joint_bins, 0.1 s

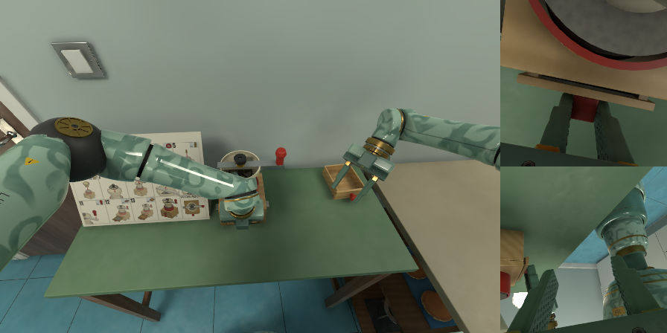R joints 84 51 -102 71 -82 106 30, 433 -290 987, -43 53 -72, -78 -62 1, 55. L joints 90 3 -124 92 -129 67 -100, 423 -4 876, 20 -1 -98, -2 -100 0, 23. Torso joints 403. Base. Camera 125 -6 1440, 68 -5 -73, -7 -100 0

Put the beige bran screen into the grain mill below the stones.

128 128 128 128 128 128 128 128 128 128 128 128 128 128 128 1 128 128 128 128
